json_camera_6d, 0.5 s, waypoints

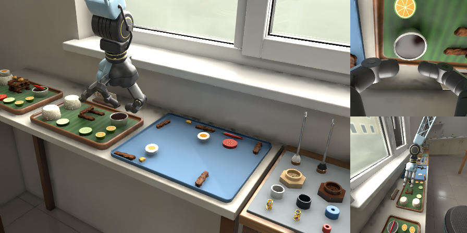R -164 -29 1089, -1 76 65, -90 -29 32, 26, tips 0 -26 157, 30 124 157, 0 24 160, -30 123 159. Camera 1336, 2 -89 -45
{"arm": {"position": [-0.164, -0.029, 1.089], "rotation": [-0.432, 0.585, -0.686, -0.902, -0.292, 0.318], "gripper": 0.026, "thumb": [0.000, -0.026, 0.157], "index": [0.030, 0.124, 0.157], "middle": [0.000, 0.024, 0.160], "ring": [-0.030, 0.123, 0.159]}}

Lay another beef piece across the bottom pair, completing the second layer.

{"arm": {"position": [-0.041, -0.003, 1.053], "rotation": [-0.297, 0.667, -0.683, -0.955, -0.222, 0.198], "gripper": 0.027, "thumb": [0.000, -0.026, 0.158], "index": [0.030, 0.124, 0.157], "middle": [0.000, 0.024, 0.160], "ring": [-0.030, 0.125, 0.157]}}
